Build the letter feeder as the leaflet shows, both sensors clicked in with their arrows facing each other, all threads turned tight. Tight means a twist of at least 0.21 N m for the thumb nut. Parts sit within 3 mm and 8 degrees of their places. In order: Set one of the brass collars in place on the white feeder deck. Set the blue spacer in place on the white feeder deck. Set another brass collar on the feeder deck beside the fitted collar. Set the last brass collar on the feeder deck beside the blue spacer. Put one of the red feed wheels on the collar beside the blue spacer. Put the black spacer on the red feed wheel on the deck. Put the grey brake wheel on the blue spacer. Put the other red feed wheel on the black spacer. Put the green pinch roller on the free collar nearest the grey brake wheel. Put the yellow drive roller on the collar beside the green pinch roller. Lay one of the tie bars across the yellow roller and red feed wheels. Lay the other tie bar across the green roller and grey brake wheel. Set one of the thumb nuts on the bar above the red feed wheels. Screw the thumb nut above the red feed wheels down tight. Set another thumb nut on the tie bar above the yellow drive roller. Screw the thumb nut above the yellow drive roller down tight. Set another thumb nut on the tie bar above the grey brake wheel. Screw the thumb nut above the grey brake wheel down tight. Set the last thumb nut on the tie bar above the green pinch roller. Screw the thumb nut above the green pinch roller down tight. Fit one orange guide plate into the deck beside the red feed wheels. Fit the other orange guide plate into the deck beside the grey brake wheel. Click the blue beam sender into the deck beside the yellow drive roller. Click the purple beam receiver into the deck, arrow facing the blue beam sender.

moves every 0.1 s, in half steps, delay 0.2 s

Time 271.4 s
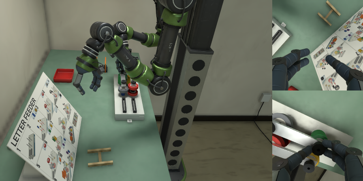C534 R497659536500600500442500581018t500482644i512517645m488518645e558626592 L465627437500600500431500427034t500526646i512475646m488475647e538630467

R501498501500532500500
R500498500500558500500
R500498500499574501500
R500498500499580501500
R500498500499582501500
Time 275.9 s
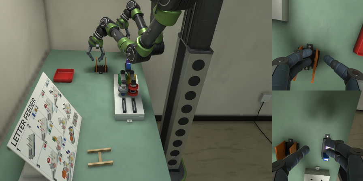C534 R490647630499600500596501528034t500474645i512524646m488525646e540629564 L451664584500600499401500486025t500521645i512480647m488480647e514612515

L496506534
L499502516501502501500
hold
L501498499
hold
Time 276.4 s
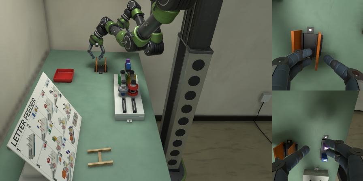C534 R490647630500600500596500528034t500474645i512524646m488525646e540629564 L450667595500600500400500490025t500521645i512480647m488480647e511606522

hold
L503516497t500495500i500505500m500506500
L503534497
L503548497t500495500i500505500
L501546499t500495500i500505500m500506500
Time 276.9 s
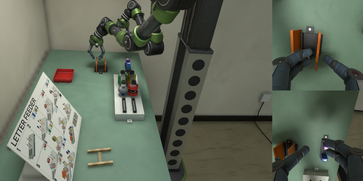C534 R490647630500600500596500528034t500474645i512524646m488525646e540629564 L450670595500600500400500490018t500518645i512483647m488483647e511606522

L501534499t500495500i500505500m500506500
L501518499t500495500i500505500m500506500
L501506499t500495500i500505500m500506500
Lt500495500i500505500m500506500
Lt500501500i500505500m500501499
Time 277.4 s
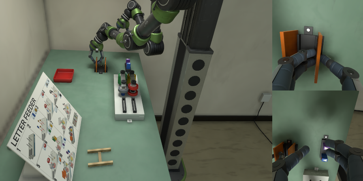C534 R490647630500600500596500528034t500474645i512524646m488525646e540629564 L450677595500600500400500490005t500512646i512489647m488490647e510605523

L503494497t500499500i500501500m500503499
L505472491t500492497i500505498m500507497
L508446483t500485494i500508496m500511496
L519428458t500482491i500512494m500514494
L530422432500502500500
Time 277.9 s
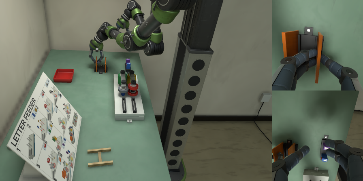C534 R490647630500600500596500528034t500474645i512524646m488525646e540629564 L450674594500600500400500490002t500511646i512491647m488492647e511606523

L537422412i500513494m500514494
L540424403
L542428400
L544430399499502499500
L544436396
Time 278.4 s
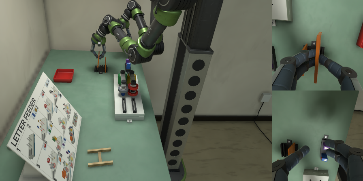C534 R490647630500600500596500528034t500474645i512524646m488525646e540629564 L456658579499600501400500491000t500509645i512491647m488492647e518617509

L545440395499502499500
L546446390499502499500
L547450389
L547456386499502499500
L547462386
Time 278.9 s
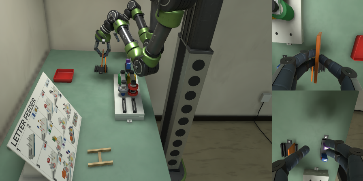C534 R490647630500600500596500528034t500474645i512524646m488525646e540629564 L466644555500600501400500493000t500509645i512491647m488492647e527626491

L546468390497502500500
L542472398497502500500
L535478418
L526484442
L516492468
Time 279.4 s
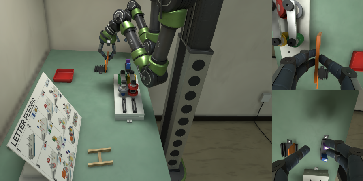C534 R490647630500600500596500528034t500474645i512524646m488525646e540629564 L475637532500600500400500494000t500509645i512491647m488492647e536630476

hold
L503498494500500500500
hold
hold
hold
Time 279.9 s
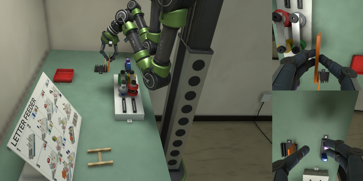C534 R490647630500600500596500528034t500474645i512524646m488525646e540629564 L477636528500600500400500494000t500509645i512491647m488492647e538630474

hold
hold
L503500497
Lt500485493i500514493m500515493
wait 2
R501498499
R501488499e500490500 L501490499e500490500
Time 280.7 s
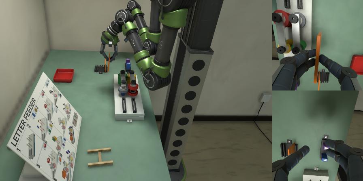C534 R490647630500600500596500528034t500474645i512524646m488525646e540629564 L477636528500600500400500494000t500509645i512492647m488492647e538630474

R501474499e500474500 L501474499e500474500
R501454499e500458500 L501454499e499458501
R503440500e497450503 L501440499e496450504
R503434500e497448506 L503434497e495446506
R503440500e497448503 L501440499e497446503
R501444499e500448500 L501444499e499448501
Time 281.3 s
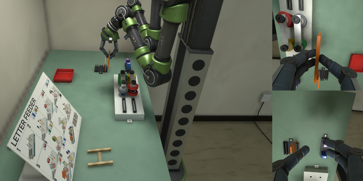C534 R490639630500600500596500528034t500474645i512524646m488525646e540621565 L477628528500600500400500494000t500509645i512492647m488492647e538622474

R501450499e501448499 L501450499e501448499
R501460499e504446493 L503460500e505448494
L503476500
hold
L503498497
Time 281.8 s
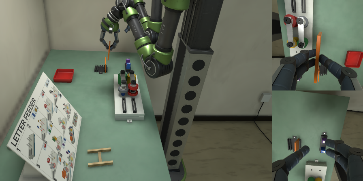C534 R490628630500600500596500528034t500474645i512524646m488525646e540610565 L477617528500600500400500494000t500509645i512492647m488492647e538611474

hold
hold
L504500496
L520504478
L539512457
L561520434500498500500
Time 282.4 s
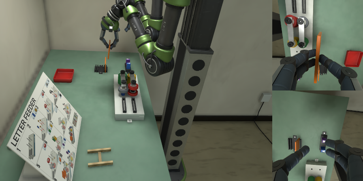C534 R490628630500600500596500528034t500474645i512524646m488525646e540610565 L478617527500600500400500494000t500509645i512492647m488492647e539611472

L574530416
L582538407500498500500
L582548407
L580556410500498497500
R501498499 L574566413501498493500
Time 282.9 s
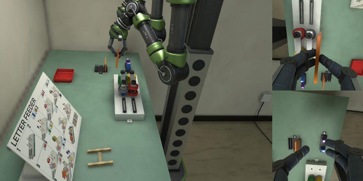C534 R490628630500600500596500528034t500474645i512524646m488525646e540610565 L493624511500600500400500493000t500509645i512492647m488492647e556608450

L570574418500498492500
L567580423501498490500
L565586426500498492500
L561590431500498492500
L553596442501498493500
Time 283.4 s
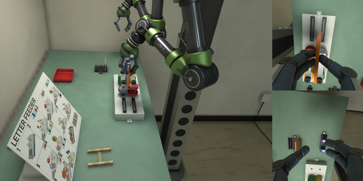C534 R490628629500600500596500528034t500474645i512524646m488525646e540610565 L507641493505600500400505492000t500509645i512492647m488492647e574595427

L539598457
L524584473
L511562488
L504536496
hold
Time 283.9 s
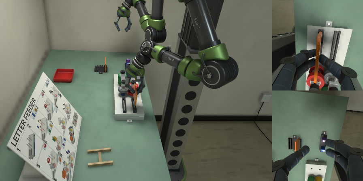C534 R490628629500600500596500528034t500474645i512524646m488525646e540610564 L515660484509600501401509491000t500509645i512492647m488492647e582588420

hold
hold
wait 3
L497498503
hold
hold
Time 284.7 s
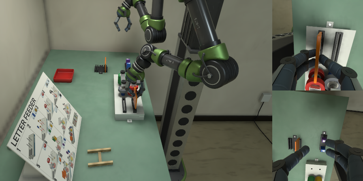C534 R490628629500600500596500528034t500474645i512524646m488525646e540610564 L515662484509600501401509491000t500509645i512492647m488492647e582588421

hold
L500500500504502498500
L499502501506502497500
L499504501
L499508501503502500500
L500510500
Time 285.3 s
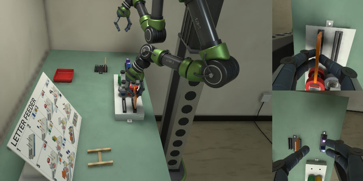C534 R490628629500600500596500528034t500474645i512524646m488525646e540610564 L515662484509600503401510492000t500509645i512492647m488492647e585588423

L501512499t500486494
L501514499
L500514500
hold
hold
